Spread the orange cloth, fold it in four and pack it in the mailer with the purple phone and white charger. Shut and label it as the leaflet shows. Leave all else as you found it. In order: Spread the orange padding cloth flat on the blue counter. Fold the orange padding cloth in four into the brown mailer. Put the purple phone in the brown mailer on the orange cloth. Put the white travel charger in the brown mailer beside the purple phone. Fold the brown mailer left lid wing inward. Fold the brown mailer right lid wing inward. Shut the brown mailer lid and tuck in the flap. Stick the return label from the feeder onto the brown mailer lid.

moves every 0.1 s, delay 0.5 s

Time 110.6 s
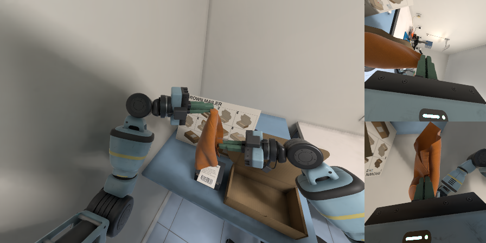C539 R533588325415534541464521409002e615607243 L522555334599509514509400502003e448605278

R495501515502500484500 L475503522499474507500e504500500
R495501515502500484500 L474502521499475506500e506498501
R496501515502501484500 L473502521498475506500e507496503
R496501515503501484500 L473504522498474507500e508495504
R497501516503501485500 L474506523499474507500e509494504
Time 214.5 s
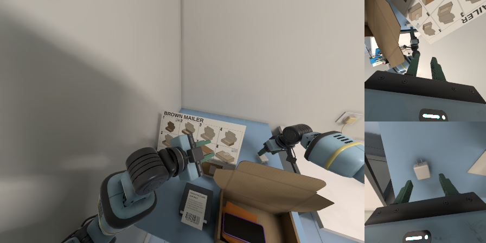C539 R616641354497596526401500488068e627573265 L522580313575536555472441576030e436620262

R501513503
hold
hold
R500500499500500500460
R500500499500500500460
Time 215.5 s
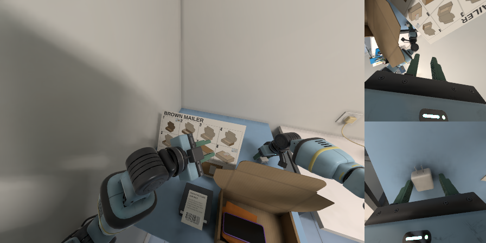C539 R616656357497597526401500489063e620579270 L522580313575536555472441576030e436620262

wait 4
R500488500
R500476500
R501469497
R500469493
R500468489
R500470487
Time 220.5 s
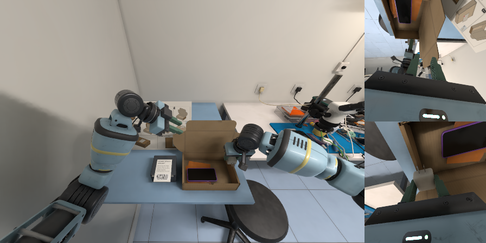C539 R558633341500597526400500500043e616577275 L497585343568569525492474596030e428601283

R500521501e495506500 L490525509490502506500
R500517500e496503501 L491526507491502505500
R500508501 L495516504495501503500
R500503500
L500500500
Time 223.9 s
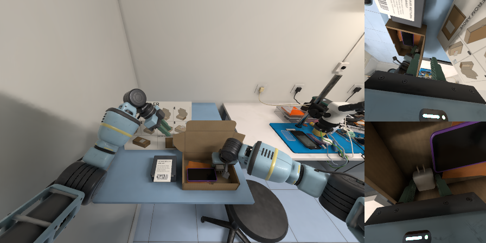C539 R551653345500597526400500500050e605587279 L484605356558582500501500600030e427590290

R535478472483521516500
R539479473481523517500
R536476477481523518500
R532472485481524518500
R527468494481524518500
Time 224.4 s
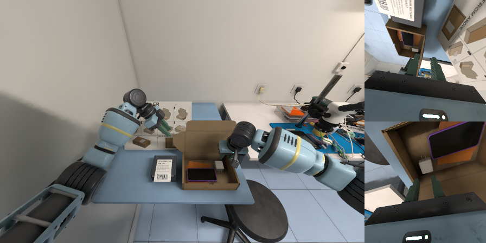C539 R555630340496598521401494508030e614578277 L484605356558582500501500600030e427590290

R521463504481524518500
R514461512482523517500
R504463520482522517500
R495466527482522518500e488496519
R485470535482523518500
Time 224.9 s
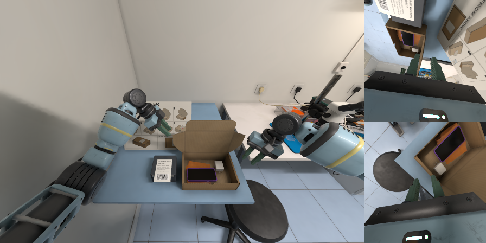C539 R573617327468595497419474552030e628571263 L484605356558582500501500600030e427590291

R477472540482524517500
R472475543482523517500
R473478541484521516500
R483488526490514510500
hold
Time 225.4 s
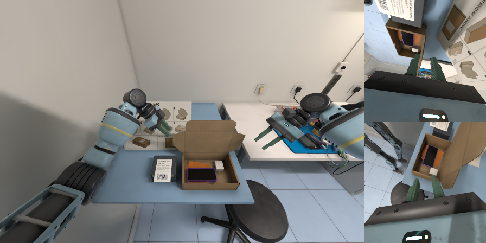C539 R578597335434575489460478589030e627568267 L484605356558582500501500600030e427590291

hold
hold
R500500500
hold
R496502500 L503504500
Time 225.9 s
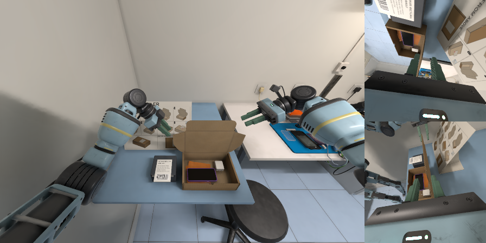C539 R567584355413550500500500600030e616569279 L484605356558582500501500600030e427590290

R490506500 L508511499
R485509500 L512517499
R484510500 L512518500
R483510500 L512517500
R483510500 L512517500
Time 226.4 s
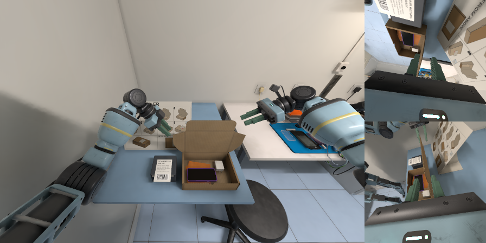C539 R566584355413550501501500600030e616569279 L484605356558582500501500600030e427590291

R487507499 L510514500
R495504500
hold
R500500500
R500500500500500500493 L500500500500500500493
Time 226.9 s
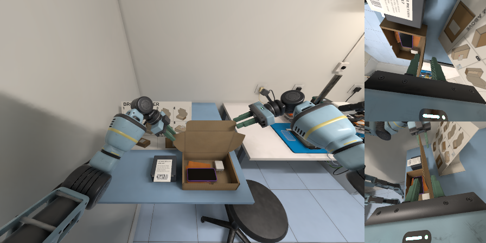C539 R558589355413550501501500600030e614572279 L490614356558582499501500600030e430593289

R500500500
R500500500500500500493 L500500500500500500493
hold
R500500500500500500493 L500500500500500500494
hold
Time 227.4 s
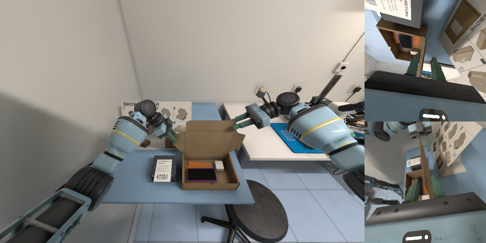C539 R556591355413550501501500600029e613573280 L492616356558582500501500600029e432594289

L500500500500500500497
hold
L500500501500500500497
hold
R500500500500500500503
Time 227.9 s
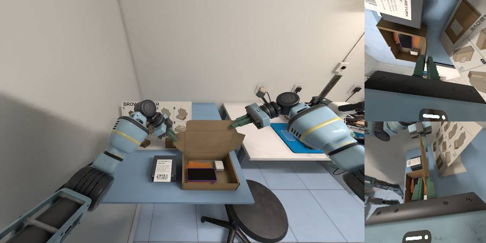C539 R556591355413550501501500600008e613573279 L492616356558582500501500600010e432594289

R500500500500500500503 L500500500
R500500500500500500497
hold
hold
hold
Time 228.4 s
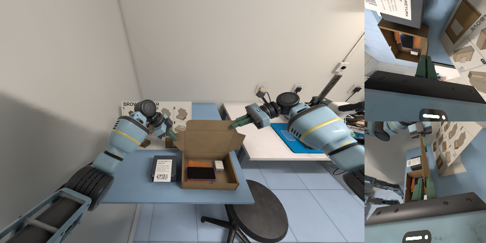C539 R556591355413550501501500600008e613573280 L492616356558582499501500600002e432594289

hold
R500501495516500500500e516505483
R500503490531500500500e529512467
R501504488537500501500e529515461
R501505488538500501500
R501507490538500501500
R501509490538500500500
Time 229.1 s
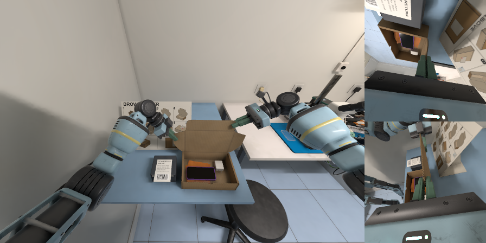C539 R556591355413550502501497600006e613573279 L492616356558582499501500600002e432594289

R502512492537501500500
R502513494538501500500
R502514496538501500500
R502514497538501500500
R502515499538501500500
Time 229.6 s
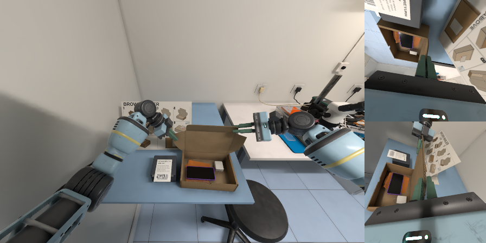C539 R556592349413537533500434575009e626581261 L493616356558582501501498600002e432595289

R501515500538501500500
R501516502538501500500e456540496
R501514503537501500500e456530505
R500512505535501500500e459521514
R500511506534501500500e464512521
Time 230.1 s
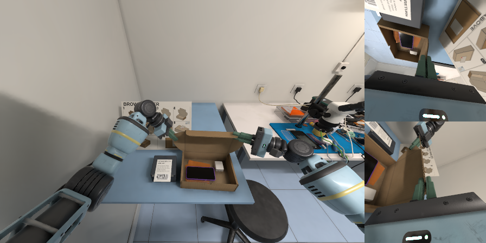C539 R556598346413507549500401514007e623599245 L492616356558582500501499600002e432594289

R499511507531501500500
R499509506526500500500
R499504501504500500500
R499498496481500500500
R500494494470500500500
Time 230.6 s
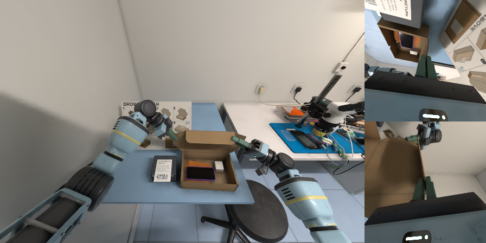C539 R556604347414474543500414449007e601617245 L492616356558582500501500600002e432594289

R500493495468499500500
R500492496467499500500e539483484
R500492497468500500500e541476490
R501491497468500500500
R501492498470499500508
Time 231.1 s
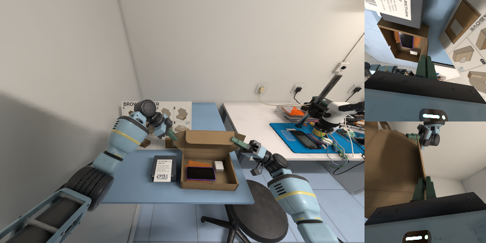C539 R556605348414471541500419441006e595619250 L492616356558582499501500600002e432594289

R500495499481500500500
hold
hold
R501501500500500500508
hold
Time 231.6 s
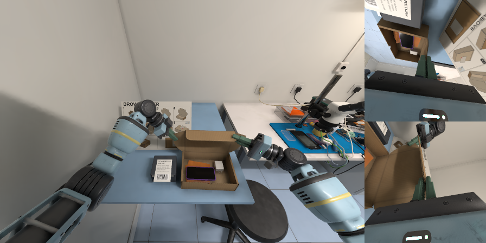C539 R556600346414499551500400498006e614609242 L492616356558582500501500600002e432594289

R503500499
R513499493
R523498487501499499508
R523494487506494496500
R516489490512489491500
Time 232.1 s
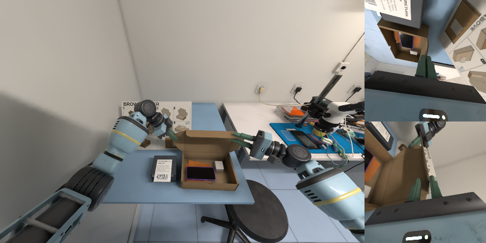C539 R556599346414505551500400509023e620603243 L492616356558582500501500600002e432594289

R508485495516486487500
R504483499519483484500
R503486502520481483500
R504489504520481483500
R507492508520481483500
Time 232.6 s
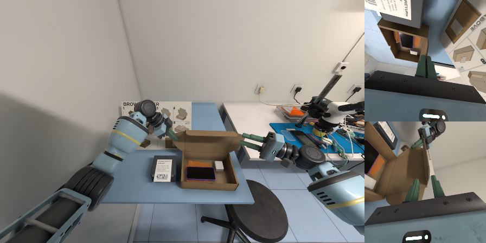C539 R564597341411506546495400503031e623601239 L492616356558582500501500600002e432594289

R509496511520482483500
R511500514520482483500
R513503517520482483500
R514505517520482483500
R513508515520482483500
